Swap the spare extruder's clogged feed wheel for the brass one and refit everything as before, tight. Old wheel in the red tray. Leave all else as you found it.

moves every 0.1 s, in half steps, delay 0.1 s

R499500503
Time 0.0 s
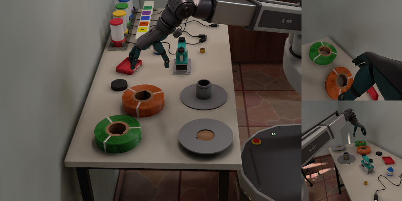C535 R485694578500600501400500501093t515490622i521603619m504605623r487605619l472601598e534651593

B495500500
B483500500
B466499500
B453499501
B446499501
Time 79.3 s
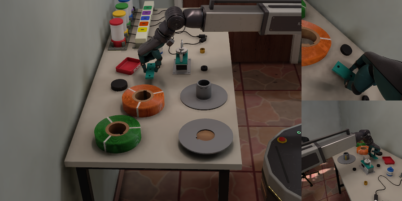C535 R483731631504600500400504509008t516525622i518566623m507532571r492528565l483531557e534680635

R500530500
R500516500
R501508502
hold
hold
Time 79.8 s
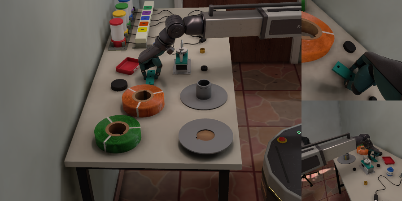C535 R483736630504600500400504509008t516525622i518565623m507532571r492528565l483531557e534686634

R499502503t502514496i500486497
R499500503499502498500t501500500i499500500r500500501
R499500503499500498500t500499500i500501500r500500501
R499500503500496500500r500500499
R498500501500498500500t500501499i501501500r500500499
Rt500500499i500502500
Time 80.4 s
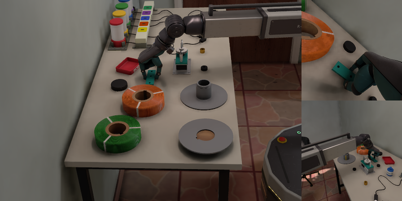C535 R483736630504600500400504508012t517522622i518567623m507532571r492528565l483531557e534686635

R500500500t500496499i501506500m500500501r500500501l500500501
R501498502t499493500i499511500m500502508r499501506l500500502
R499490503i498514500m500502510l500501508
R499478503t499499501i497506500m500502510r499502508
R503458503t499498501i498503500m499503508r500501504l500501506
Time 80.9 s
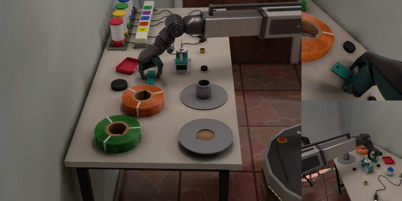C535 R483736630504600500400504508024t516517622i517578623m507533577r492529570l483531560e534686635

R511440507t499495500i499503500m499503506r500501503
R523428517501500502500t500492500i500506500m500501503r500501503l500500502
R540424528t500494500m500501502r500501503l500500502
R554430537501500502500t500497500l500501505
R563442545
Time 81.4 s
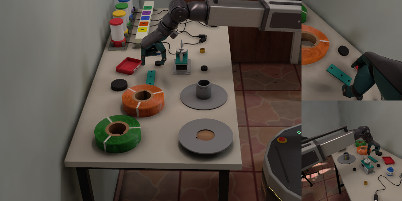C535 R488720633503600500400503508035t515510622i516585623m506536586r491531577l483531566e539673637

R571456548501500502500r500500501
R574468551
R574482551
R571498548500500500500l500500501
R554514537
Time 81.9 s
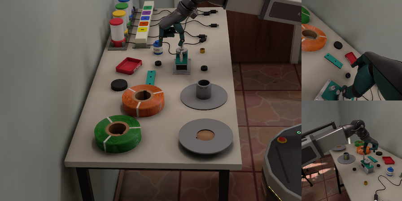C535 R506709646501600500400501508037t515509622i516586623m506536587r492531579l482532570e558665648

R535526525500500500500
R514538514
R504544505500500500500
R498536501
R498524501t500501500i500498500
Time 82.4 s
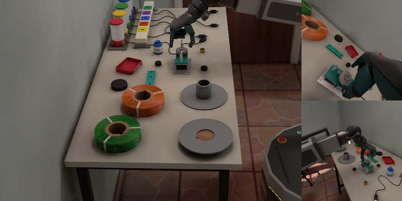C535 R515716652500600500400500508037t515509622i516586623m506536587r492531579l482532570e567671653

R498514501t500505500i499494500
Rt500508500i499491500
Rt500510500i500490500
R498500501500498500500t500508500i500494500
R498500501500500500500t500495500i500495500
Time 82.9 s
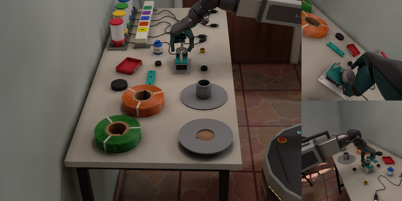C535 R515720652500600500400500508027t515514622i515577623m506536587r492531579l482532570e567674653

Rt500497499i500499500
Rt501509498i501489499m500499498r500500497l500500499
Rt502523495i503478495m500498496r500499496l501499497
Rt502529492i504472492m500498496r500499496l502499496
Rm500498496r500499496l502499496
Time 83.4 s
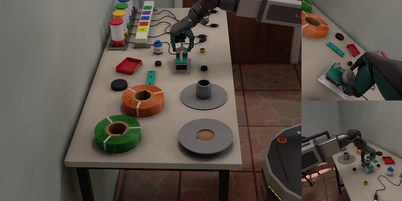C535 R515720652500600500400500508023t515515622i516571623m506535585r492531577l482532569e567674653

Rt503528492i503471492m500498496r500499496l502499496
Rm501499496r500499496l501499496
R499496503m501499496r500499496l501499496
R499492503t501520495i503479495m500499496r500499496
R499486503t500516497i503483497m500499496r500499496l500500497
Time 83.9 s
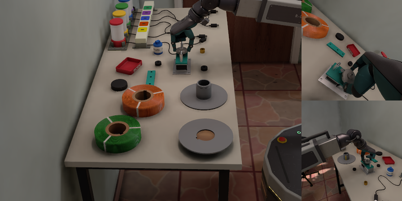C535 R515719652500600500400500508020t516516622i515570623m507533578r492529572l484530562e567674653

R500478500t499519496i503480496m500499496r500499496
R500476500t500523494i504477494m500499496r500499496
R501476502t501526493i504474493m500500497r500500496l500501499
R499474503t502528492i504471492m500500497
R498466501m500501498r500500497l500501499
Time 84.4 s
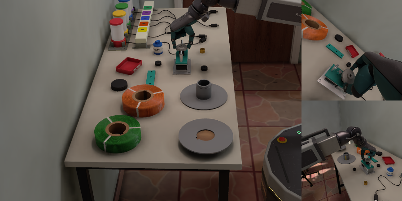C535 R515715652500600500400500508020t515516622i516570623m507532572r492528567l483530558e567671653

R499462498m500501498r500500497
R498466488500498500500
R492472473500494500500
R485486448499490498500
R479498427499488498500t500520495i503479495
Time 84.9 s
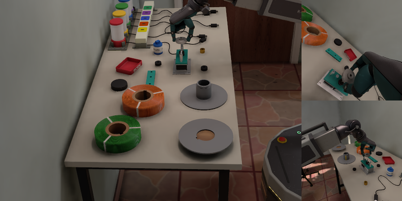C535 R514707649500600500400500506020t515517622i515570623m507533570r492528564l483531557e566663651

R476516413499486498500t500511498i502487498r500501498l501500500
R476532413500486500500t500513497i502486497
R477550421500486500500
R481562430498486501500t500516497i502482497
R484578446497486499500t500519496i503479496
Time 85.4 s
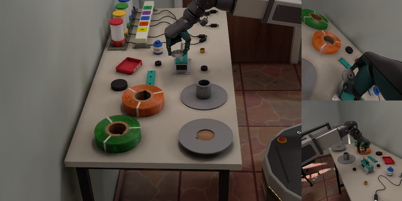C535 R509712628501600501400501494021t515516622i515571623m507533570r493529564l483531556e560667636

R489584459497486499500t501522495i504476494r499500499
R492578479500488500500t501525494i504473493
R497566491500490500500t502528492i504471491
R497546499
R499530503t501525494i503475494
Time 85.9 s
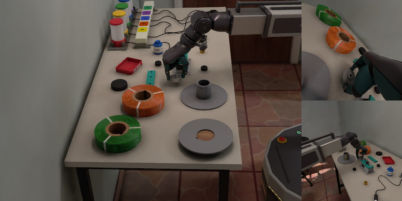C535 R507732618502600501401502483020t515516622i516570623m507533570r492529564l483531556e557684630

R501516502t501522495i501479495
R501508502t501513498i500488498
Ri501486497
Rt502516497i502483497
Rt502519496i502479496
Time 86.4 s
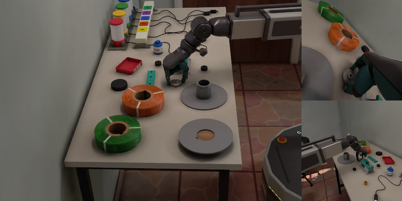C535 R507736618502600501402502482021t514516622i516571623m507533570r492529564l483531556e557687631

Rt502522494i502477494
Rt502518496i502481496l500500501
R498502501500502500500t500506499i501494499r500500499l500500501
R498500501t500499500i501501500r501500500l501500500
R498500501500500500500i501501500r501500500l501500500
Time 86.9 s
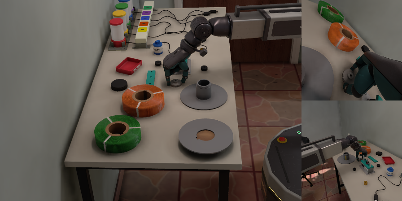C535 R507736618502600501401502483021t514516622i515572623m507533570r492529564l483531556e557687630

R499500503500496500500t500499500r499500500
R499500503500498500500t500498500i501500500r499500500
Rt500496500i500502500
R500498500498502501500t500493500i500509500m500500505r500500503l500499504
R500496500t500491500i499515499m500501510r500499505l500500508
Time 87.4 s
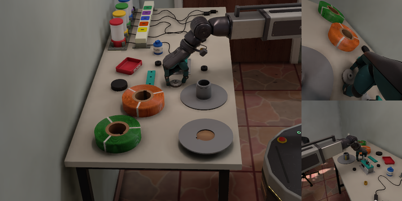C535 R507736618502600501402502482026t515512622i516574623m507533570r492529564l483531556e557687631

R499488503t500495500i499510499m499502511r499502509l500500506
R499478503t500502500i499497500m499504512r499503510l499502511
R501458508500504500500t501508500i500490500
R504442516500508500500t501511500i500490500
R509430537500512500500t500510500i500494500
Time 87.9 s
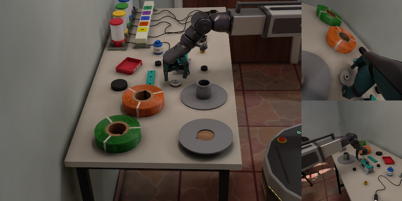C535 R507729619501600500401501484031t515511622i515578623m506536586r491531577l482532569e558683631

R514430556500516500500t500507500i500496500
R519440574500518500500t500505500
R522452583500516500500t500497500i500498500
R524464589500516500500t501507498i501487499m500499497r500499497l501500498
R524476589500516500500t500498500i499500500m500499500r500499500l501501501
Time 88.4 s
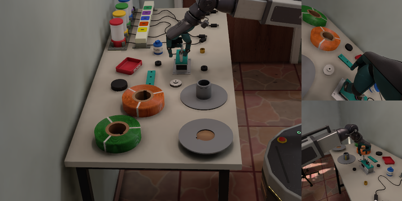C535 R512714636501600499400501498021t515519622i515572623m506537587r491531578l482532570e563670641

R521490580503514501500t500502500m500500501r500500501
R517504562503510501500i499506501
R509518537500506500500t500502500l500500501
R502530518500504500500r500500499
R498540507
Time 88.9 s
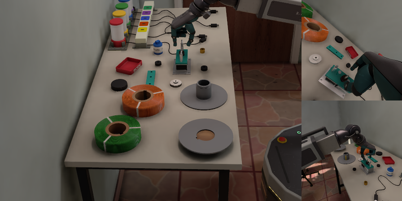C535 R516714652500600499400500508018t515522622i515573623m506536587r491531579l482532570e568669653

R499544503t499501500i500497500
R498536501t500501500i501496500
R498524501t500503500i500498500
R500512500
hold
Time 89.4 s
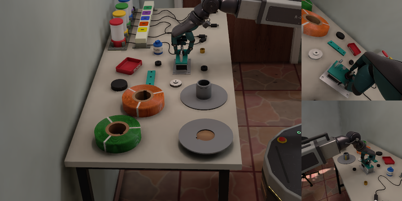C535 R516723652500600500400500508014t515524622i515570623m506536587r491531578l482532570e569676653

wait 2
Rt500502500i501494499
R498500501499498498500t500504500i501493499
R498500501499500498500
R498502501500504500500t500504500i500502500
Rt499504500i499505500
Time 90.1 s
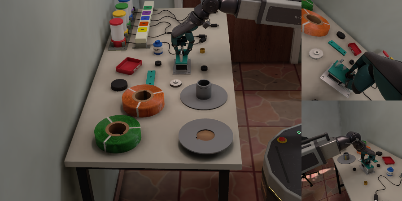C535 R516723652500600500400500508007t515528622i516564622m506536587r491531578l482532570e568677653

R498500501500500500500i499506500
R498500501500498500500t500504500i500505500
Rt501506498i501497500m500500499r500500499l501500500
Rt502517493i502484497m500498496r500499496l501500497
Rt504527487i504473492m500498496l502499496
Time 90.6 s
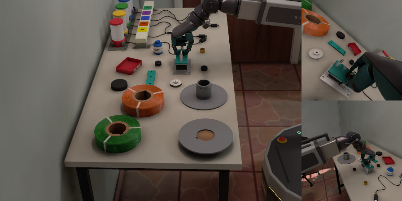C535 R516723652500600500400500509007t515531622i516570622m506537587r491531578l482532570e569677653

Rt504528487i504475492m500498496r500499496l502499496
Rm500498496r500499496l502499496
Rm500498496r500499496l501499496
R496500501t505527486i498478491m501499496r500499496l501499496
Rt507527486m501499496r500499496l501499496
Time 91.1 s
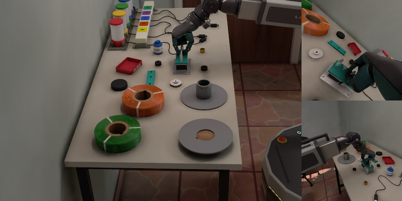C535 R516723652500600500400500509000t513534621i523561622m506533580r492530573l484531564e569677653

Rm500499496r500499496
Ri504478492m500499496r500499496l500500498
Rt505527487m500499496r500499496
R499500503t505533481i505470487m500500496r500500496l500501499
R500498504t505535480i506469486r500500496l500501499
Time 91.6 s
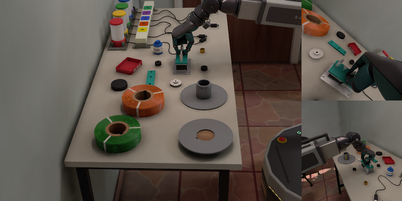C535 R516723652500600500400500509000t516534621i516563622m507532574r492528568l483530559e569677653

R501498504t505537479i506465484m500500497
R500496504t504534483i504469487r500500497l500501499
R500492504t504536479i506465484m500500498
R500490504
R499488503
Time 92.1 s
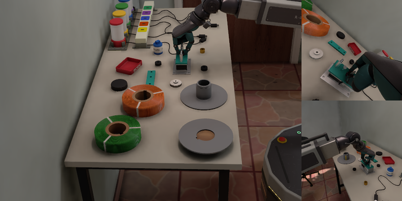C535 R516723652500600500400500509000t517535621i517564622m507532570r492528564l483531556e569677653

R499486503
R499484503
R500484504
R500482504
R500482504
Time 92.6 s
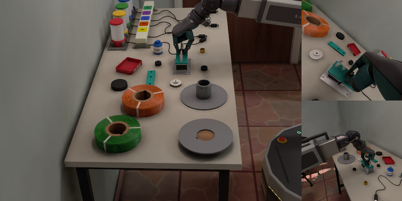C535 R516721652500600500400500509000t517535621i517564622m507532570r492528564l483531556e569675653

R499480503
R499480503
R500482504
R500482504i506463483l501500501
R500486504
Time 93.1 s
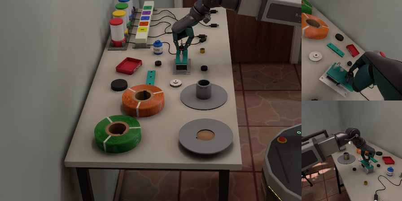C535 R516717652500600500400500509000t517535621i517564622m507532570r492528564l483531556e569672653

R498488505
R500490504
hold
Rt504535480r500501498
hold
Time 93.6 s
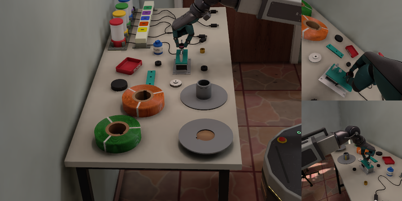C535 R516715652500600500400500509000t517536621i516564622m507532569r492528564l483531556e569670653

hold
R499498503t502529486i505470488
R497496503t501524489i504475491
R499492503t500521491i503478493
R499490503t501519492i503481494
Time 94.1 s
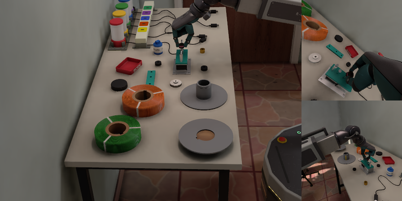C535 R516714652500600500400500509000t516535621i516564622m507532569r492529564l483531556e569670653

R499488503t501518493i503483495
R499486503t500511497i501491498
R498478501500498500500t501505498i500496499
R492474501t501505498m500500501r499500499
R475476503500494500500m500501502r499500500l501500502
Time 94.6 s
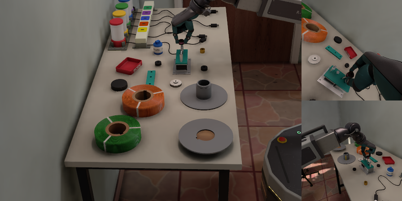C535 R516710652500600500400500508000t514534622i516565622m507532570r492529564l483531556e568667653

R456484503500490500500t501505499i500495499
R433494503500488500500m500500502l501500503
R416500503500484500500m500500502r500501500
R405506503500482500500
R404510506500482500500t501507498i501494499
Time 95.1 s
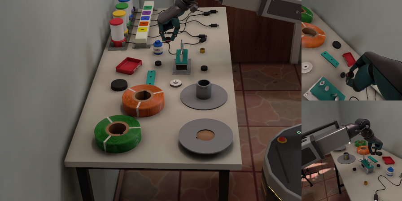C535 R501707652500600500400500497000t515534622i516565622m507533572r492529566l483531558e555663655

R406514505500482500500t501508497i501492499m500500499r500500498l501500500
R405520503498482501500t501510497i501491498m500500498r500500497
R407524502499482503500t502510496i502489497l500500499
R410530504499482503500t502512496i502487497m500500498
R412538505501480502500
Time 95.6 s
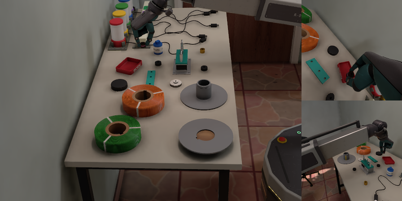C535 R476712652501600500402501481000t515534622i516565622m507533571r492529564l483531557e529666659

R419546505501482502500
R437552504501484502500t502513495i501487497
R460552502498486501500
R481542501498492501500
R492528501500496500500t501510497i501489498r499499499
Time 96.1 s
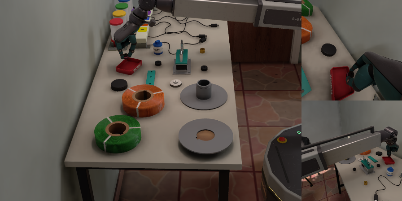C535 R460725653501600500406501467000t515535621i515565622m507533570r492529564l483531557e510676663

R498512501t501505499i501494499
Rt501504499i501495499m500500501r499500499l501500501
Rm500500502r500501500l501500502
R500500500m500500503l501500503
hold
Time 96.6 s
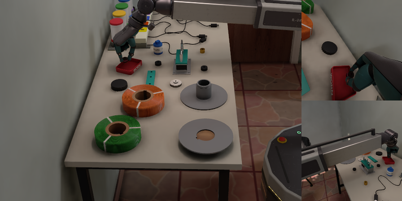C535 R459727653501600500406501466000t515534622i516565623m507533571r492529565l483531557e509679664

R504506500
R506514500
R506526500m500500501r499500500
R504534499
R500530500
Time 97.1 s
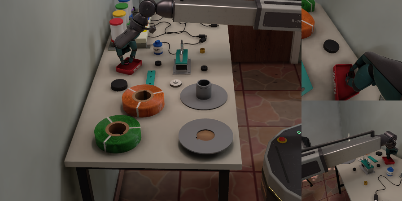C535 R460731653501600500406501466000t515534622i516565622m507533573r492530566l483531559e510682663

R498520501
R501510502
R501506502
hold
hold
R500500500500498500500i500496499r500500499
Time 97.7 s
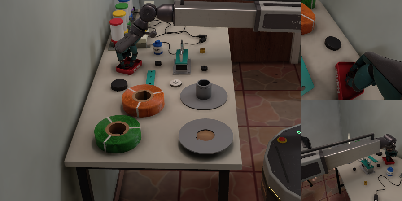C535 R460735653500600500406500466000t515534622i516565622m507533574r492530566l483531559e510686663

Rt500501500i500499500
Rt500499500i500501500r499500500l499500500
R501500502500502500500r499500500l500500499
R501500502500500500500t500499500r500500499l501500500
Rt500499500i500501500r501500500l501500500
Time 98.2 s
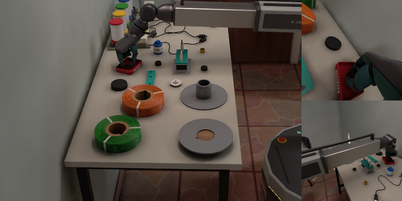C535 R460735653500600500406500466002t515533622i516567623m507533574r491530566l482531558e510686663

R498500501t500497500i500503500
R498500501500502500500t500496500i500504500
R500498500i500503500m500500501l500500501
R500496500i500500501
R501488502t500497500m500501503r499500503l500500503
